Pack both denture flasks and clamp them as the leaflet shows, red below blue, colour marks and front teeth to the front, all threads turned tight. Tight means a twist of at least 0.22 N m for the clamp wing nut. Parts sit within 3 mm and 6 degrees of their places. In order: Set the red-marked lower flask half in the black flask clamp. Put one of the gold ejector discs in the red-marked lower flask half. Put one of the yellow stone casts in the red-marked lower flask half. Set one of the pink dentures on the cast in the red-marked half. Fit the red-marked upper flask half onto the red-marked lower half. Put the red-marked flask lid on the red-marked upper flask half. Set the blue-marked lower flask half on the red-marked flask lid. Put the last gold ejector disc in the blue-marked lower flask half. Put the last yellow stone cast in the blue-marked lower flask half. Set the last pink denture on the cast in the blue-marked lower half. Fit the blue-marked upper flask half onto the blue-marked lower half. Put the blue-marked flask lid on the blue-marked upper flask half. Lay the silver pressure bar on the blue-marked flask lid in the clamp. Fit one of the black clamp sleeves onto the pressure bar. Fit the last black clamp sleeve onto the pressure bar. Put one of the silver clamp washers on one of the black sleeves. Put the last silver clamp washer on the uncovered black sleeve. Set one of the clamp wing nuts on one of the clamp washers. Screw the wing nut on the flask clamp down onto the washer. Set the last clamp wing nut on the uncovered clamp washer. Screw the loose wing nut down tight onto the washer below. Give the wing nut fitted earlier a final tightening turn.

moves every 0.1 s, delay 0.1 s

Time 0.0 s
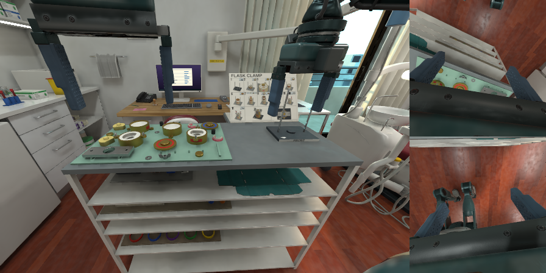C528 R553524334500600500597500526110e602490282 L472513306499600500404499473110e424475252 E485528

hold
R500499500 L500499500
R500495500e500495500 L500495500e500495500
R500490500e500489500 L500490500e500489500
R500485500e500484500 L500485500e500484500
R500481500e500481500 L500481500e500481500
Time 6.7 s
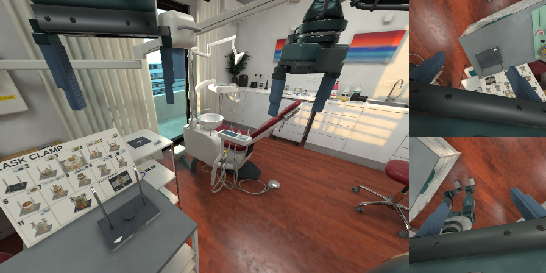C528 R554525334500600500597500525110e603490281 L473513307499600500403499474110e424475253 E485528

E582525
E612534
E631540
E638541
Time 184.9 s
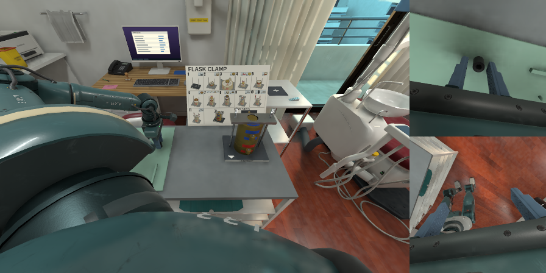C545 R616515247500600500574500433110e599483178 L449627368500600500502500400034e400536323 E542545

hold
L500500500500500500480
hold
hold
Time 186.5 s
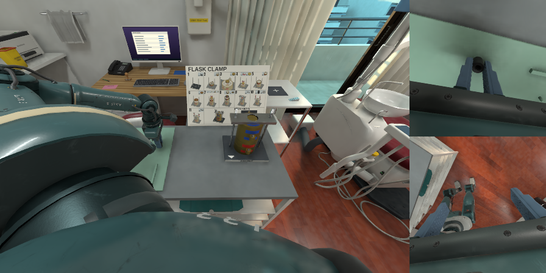C545 R616515247500600500574500433110e599483178 L449627367500600500501500400019e400536323 E542545

L502457500
L506448499
L520448500
L535454500
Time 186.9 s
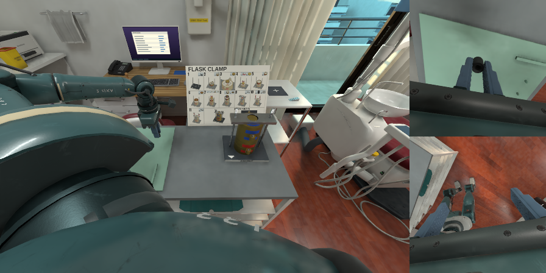C545 R616515247500600500574500433110e599483178 L451608367500600500502500400019e397534318 E542545

L547462499
L553468499500501500500
L556472499
Re500499500 L556473499e538503536
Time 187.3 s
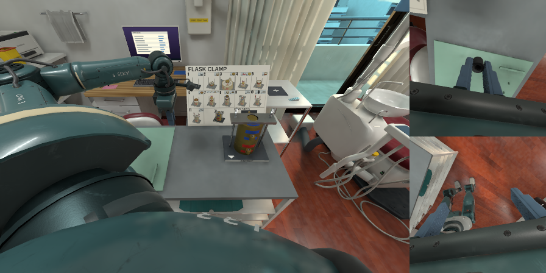C545 R616515247500600500574500433110e599483178 L472591367500600501501501400019e404537328 E542545

L556473499e543498535
L556472500500501500500
L556475498
L556474499
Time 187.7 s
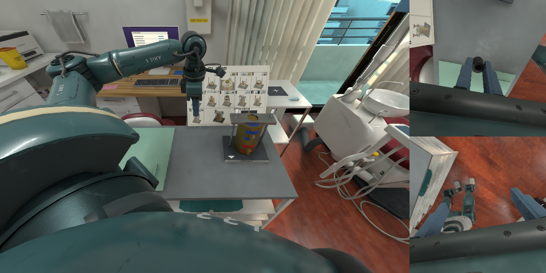C545 R616515247500600500574500433110e599483178 L496580367499600500500500400019e423537343 E542545

L556476499
L556479499500501499500
L556483499
L556487499
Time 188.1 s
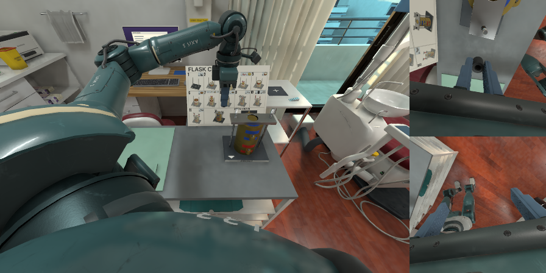C545 R616515247500600500574500433110e599483178 L521570367500600500499500400019e446534352 E542545

L556492499
L556496499
L556500499
L553503499
